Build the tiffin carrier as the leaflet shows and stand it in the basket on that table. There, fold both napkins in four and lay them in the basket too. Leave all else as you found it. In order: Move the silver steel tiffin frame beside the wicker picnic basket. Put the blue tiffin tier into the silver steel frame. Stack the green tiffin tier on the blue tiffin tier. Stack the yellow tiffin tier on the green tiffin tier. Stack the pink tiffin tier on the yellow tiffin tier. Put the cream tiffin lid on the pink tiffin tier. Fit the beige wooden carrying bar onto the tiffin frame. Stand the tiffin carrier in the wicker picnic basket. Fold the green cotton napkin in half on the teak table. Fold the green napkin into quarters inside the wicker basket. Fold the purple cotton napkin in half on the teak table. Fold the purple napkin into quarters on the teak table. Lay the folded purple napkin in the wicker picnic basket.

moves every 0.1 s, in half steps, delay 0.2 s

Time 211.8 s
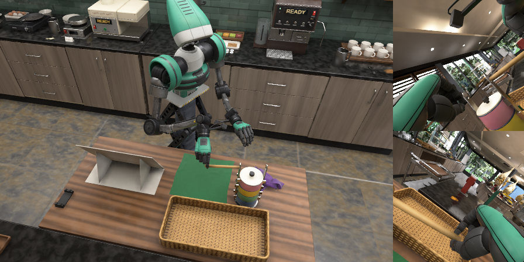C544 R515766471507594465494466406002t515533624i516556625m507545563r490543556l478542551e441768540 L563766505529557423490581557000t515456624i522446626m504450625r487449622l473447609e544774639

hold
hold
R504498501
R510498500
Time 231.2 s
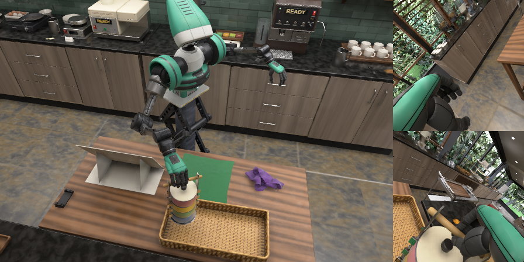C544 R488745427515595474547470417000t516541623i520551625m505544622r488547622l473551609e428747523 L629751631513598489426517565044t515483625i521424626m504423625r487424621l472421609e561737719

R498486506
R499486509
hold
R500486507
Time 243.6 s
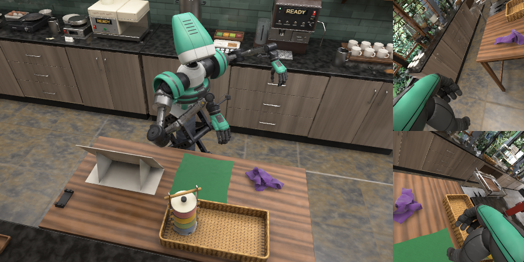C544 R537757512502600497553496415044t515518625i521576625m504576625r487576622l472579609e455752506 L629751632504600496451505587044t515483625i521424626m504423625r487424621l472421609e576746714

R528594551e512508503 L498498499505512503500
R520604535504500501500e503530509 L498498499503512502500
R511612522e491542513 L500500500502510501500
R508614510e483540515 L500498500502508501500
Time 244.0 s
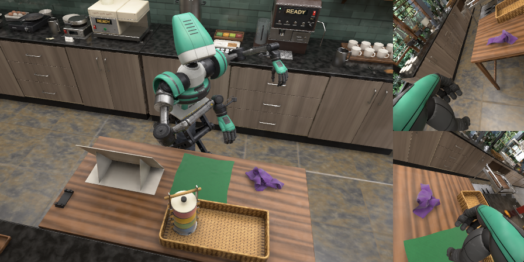C544 R544774524499600501554501416044t515518625i521576625m504576625r487576622l472579609e459753507 L629751631502600499459502591044t515483625i521424626m504423625r487424621l472421609e578743714

R502616504e475538515 L500500500503508502500
R499616502500500500500e478536514 L500500500503508502500
R498614499e479540520 L500500500502506501500
R498606499e484540520 L501498498502504501500
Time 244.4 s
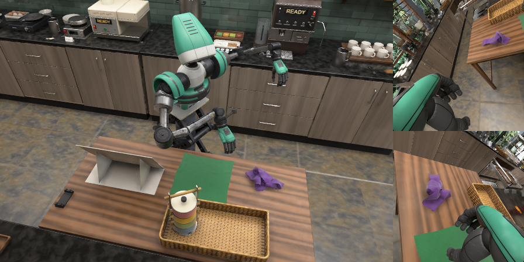C544 R546798527499600502554502416044t515518625i521576625m504576625r487576622l472579609e456762510 L629751631500600501465500594044t515483625i521424626m504423625r487424621l472421609e578741713

R498584499498500499500 L501498498502504501500
R498562499 L500502500502504501500
R498532499
hold
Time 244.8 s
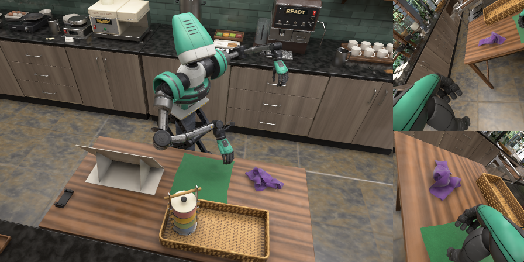C544 R546818527499600502554502416044t515518625i521576625m504576625r487576622l472579609e453768513 L629751631500600502468498595044t515483625i521424626m504423625r487424621l472421609e579740713

hold
hold
hold
B500500499
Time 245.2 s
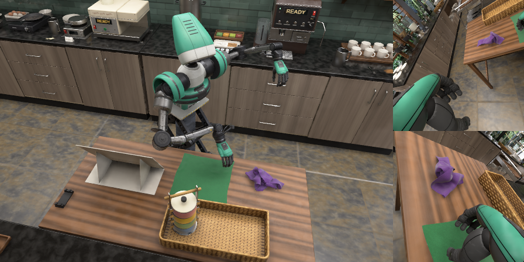C544 R545821527499600502554502416044t515518625i521576625m504576625r487576622l472579609e453769513 L629751631500600502469498595044t515483625i521424626m504423625r487424621l472421609e579740713

B499499492
B497498480
B496497465
B494496452
B493494440
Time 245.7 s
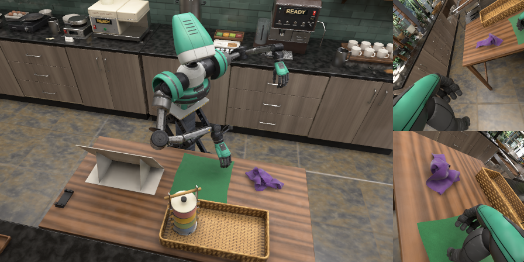C544 R539821524499600502549502413044t515518625i521576625m504576625r487576622l472579609e446769516 L628751624500600502474498596044t515483625i521424626m504423625r487424621l472421609e583740708

L498498499 B491493432
B491493426
L497498501 B490493424
B490493425
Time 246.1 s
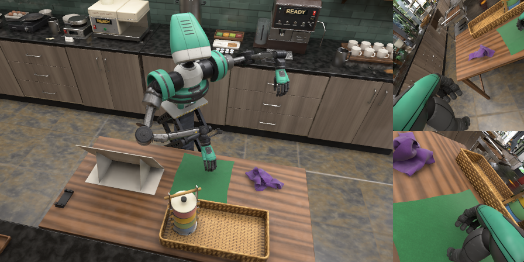C544 R515821516500600502532502405044t515518625i521576625m504576625r487576622l472579609e422769526 L621751597500600502492498600044t515483625i521424626m504423625r487424621l472421609e592740689

B491494429
B492495437
B494495448
B495496460
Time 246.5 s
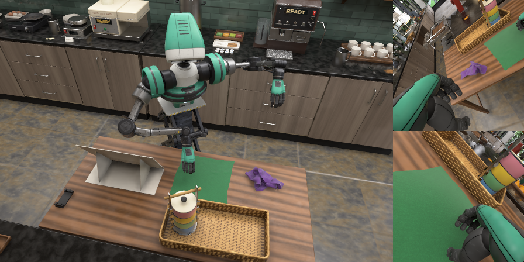C544 R488821513500600502512502401044t515518625i521576625m504576625r487576622l472579609e399769542 L608750571501600502513498599044t515483625i521424626m504423625r487424621l472421609e599740666

B497498474
hold
hold
hold
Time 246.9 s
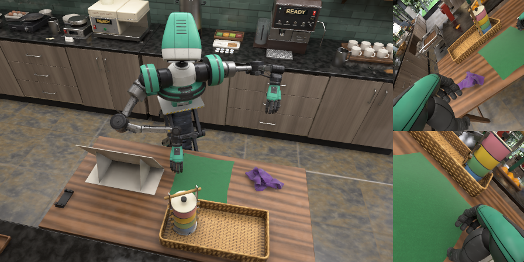C544 R477821514501600502503502400044t515518625i521576625m504576625r487576622l472579609e391769549 L602750562501600502521498598044t515483625i521424626m504423625r487424621l472421609e601740657

hold
hold
hold
hold
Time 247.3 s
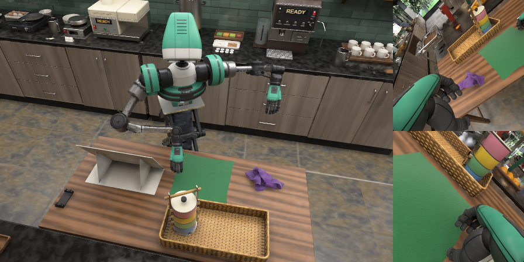C544 R477821514500600502503502400044t515518625i521576625m504576625r487576622l472579609e391769549 L602751562501600502521498598044t515483625i521424626m504423625r487424621l472421609e601740657

L502500501e500514493
Le501524488
Le500528486
Le500528483
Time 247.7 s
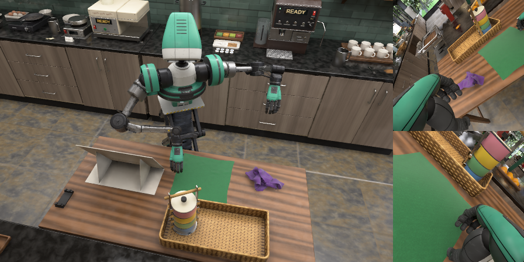C544 R478821514500600502504502400044t515518625i521576625m504576625r487576622l472579609e391769549 L602751562501600502521498598044t515483625i521424626m504423625r487424621l472421609e601742656

L502498501e499532477
Le498536474
Le496540471
Le495544465
